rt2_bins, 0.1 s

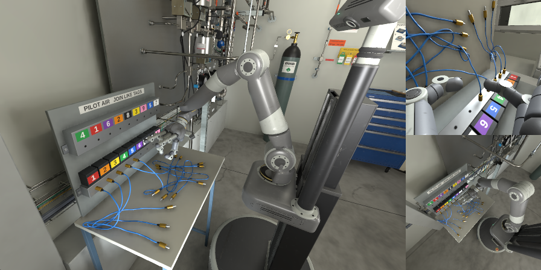R 550 162 870, 5 77 -64, 1 64 77, 37, tips 0 -31 158, 30 125 157, 0 29 160, -30 125 157. Camera 97 750 1353, 36 -82 -45, -90 -43 6

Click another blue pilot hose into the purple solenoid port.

0 116 121 118 109 136 128 193 128 128 128 128 128 128 128 128 128 128 128 128
